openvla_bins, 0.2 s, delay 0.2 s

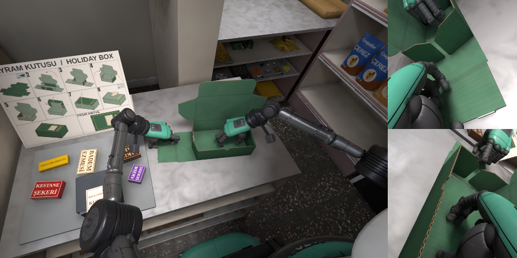R 145 57 805, -6 57 82, -100 1 -7, 47, tips 15 15 124, 24 76 125, 6 77 125, -10 40 66, -21 39 60. L -117 69 797, 2 56 83, -97 21 -13, 33, tips 15 -13 108, 16 -78 108, 6 -44 74, -10 -40 66, -21 -39 60. Base. Camera 696, 5 -58 -81

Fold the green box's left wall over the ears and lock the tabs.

128 128 128 128 128 128 115 127 129 128 128 129 128 128 128 128 128 128 128 128 128 128 133 120 118 136 149 114 76 129 126 128 128 128 128 128 128 128 128 128 128 128 128 128 128 128 128
